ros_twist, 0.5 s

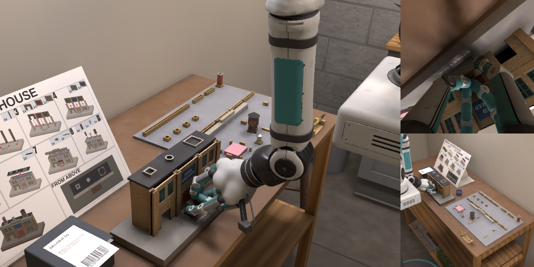R 411 243 64, 74 3 -67, 67 -4 74, 0, tips 0 -3 143, 34 -11 153, 6 6 145, -6 6 145, -33 -11 153. Base. Camera -16 952 690, 45 -74 -49, -84 -54 4

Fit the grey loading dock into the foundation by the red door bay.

twist: {linear: {x: 0.010, y: 0.005, z: -0.009}, angular: {x: -0.09, y: 0.23, z: 0.00}}
gripper: {position: 0.001}
thumb: {thumb_x: 0.000, thumb_y: 0.000, thumb_z: 0.000}
index: {index_x: 0.000, index_y: 0.000, index_z: 0.000}
middle: {middle_x: 0.000, middle_y: 0.000, middle_z: 0.000}
ring: {ring_x: 0.000, ring_y: 0.000, ring_z: 0.000}
little: {little_x: 0.000, little_y: 0.000, little_z: 0.000}
cmd_vel: {linear: {x: 0.000, y: 0.000}, angular: {z: 0.000}}
